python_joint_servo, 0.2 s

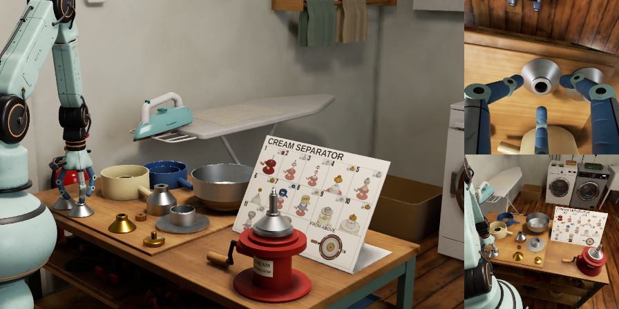R joints -29 36 129 -13 11 -28, 316 187 70, 0 0 -100, 34 94 0, 58, tips 0 -37 147, 32 19 147, -32 19 147. Torso joints 312. Base. Camera -715 -1511 721, 68 68 -26, 71 -71 0
arm.servo_j([-0.513, 0.624, 2.243, -0.220, 0.199, -0.494])
arm.gripper.move(0.058)
arm.move_thumb(0.000, -0.037, 0.147)
arm.move_index(0.032, 0.019, 0.147)
arm.move_middle(-0.032, 0.019, 0.147)
torso.move(0.312)
base.move(0.000, 0.000, 0.000)

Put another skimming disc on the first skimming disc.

arm.servo_j([-0.511, 0.624, 2.242, -0.208, 0.196, -0.508])
arm.move_thumb(0.000, -0.038, 0.147)
